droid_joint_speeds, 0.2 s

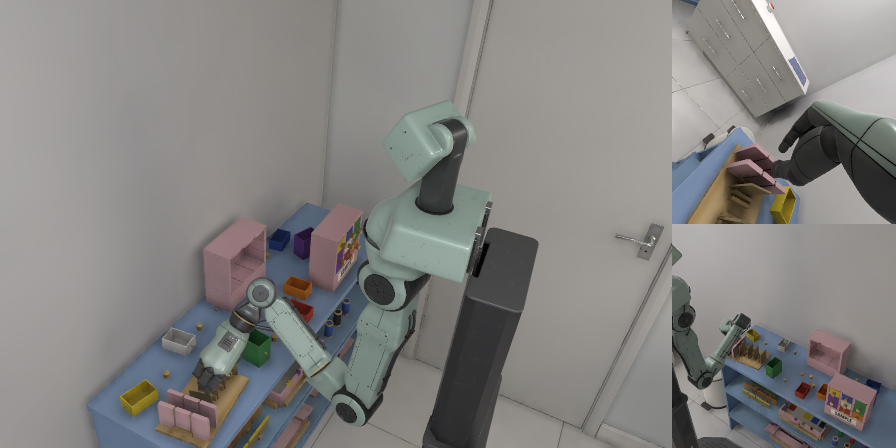R joints 11 0 127 48 -109 -84, 465 77 179, 34 8 -94, -1 100 8, 6, tips 20 38 149, 21 74 150, 8 52 90, -13 48 80. Torso joints 706. Base. Camera -113 918 1375, 27 -77 -57, -92 -38 8

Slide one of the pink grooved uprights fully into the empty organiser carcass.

[0.00, -0.01, -0.02, -0.01, 0.02, -0.02, 0.95, 0.000, 0.000, 0.000, 0.000, 0.000, 0.000, 0.000, 0.000, 0.000, 0.000, 0.000, 0.000, -0.088, 0.000, 0.000, 0.00]
